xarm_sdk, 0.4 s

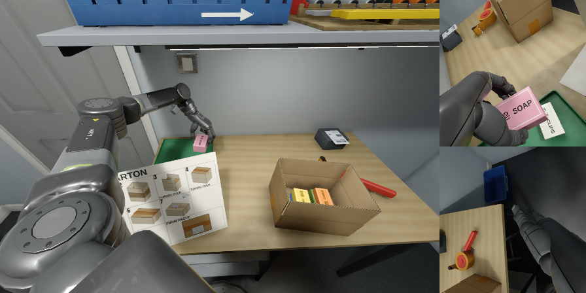R 480 -527 324, 42 82 -38, 42 -55 -72, 30, tips 55 104 74, 27 144 97, 4 153 102, -18 145 97, -40 122 85. L 466 458 164, -19 0 -98, -46 88 9, 49, tips 15 -14 124, 24 -79 125, 6 -79 126, -11 -43 56, -22 -41 51. Base. Head 37 42. Camera 60 50 655, 59 44 -68, 60 -80 0
right.set_servo_cartesian([480.2, -527.2, 324.2, -117.8, -35.2, -10.0])
right.set_gripper_position(263)
right.move_thumb(55.4, 103.8, 74.2)
right.move_index(26.8, 143.8, 96.8)
right.move_middle(4.2, 153.4, 102.3)
right.move_ring(-17.6, 144.8, 97.4)
right.move_little(-39.8, 122.4, 84.9)
left.set_servo_cartesian([465.7, 457.7, 164.2, 174.7, -9.4, -151.3])
left.set_gripper_position(436)
left.move_thumb(15.1, -14.4, 124.4)
left.move_index(24.2, -78.6, 125.3)
left.move_middle(6.5, -78.6, 125.6)
left.move_ring(-10.5, -43.2, 55.8)
left.move_little(-22.0, -41.4, 50.9)
base.move(0.0, 0.0, 0.0)
head.move(36.7, 42.4)

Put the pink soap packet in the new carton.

right.set_servo_cartesian([480.0, -527.5, 323.6, -117.8, -35.2, -10.0])
right.set_gripper_position(261)
right.move_thumb(55.8, 104.2, 74.0)
right.move_index(26.8, 143.7, 96.9)
right.move_ring(-17.5, 144.1, 97.7)
right.move_little(-39.8, 121.7, 85.5)
left.set_servo_cartesian([455.7, 353.3, 200.7, 175.0, -9.5, -151.4])
left.set_gripper_position(305)
left.move_thumb(16.8, -32.5, 121.4)
left.move_index(23.5, -69.8, 124.3)
left.move_middle(6.1, -68.7, 123.5)
left.move_ring(-10.8, -43.5, 55.6)
left.move_little(-21.5, -41.3, 50.8)
base.move(0.1, -0.1, 0.0)
head.move(36.6, 42.3)
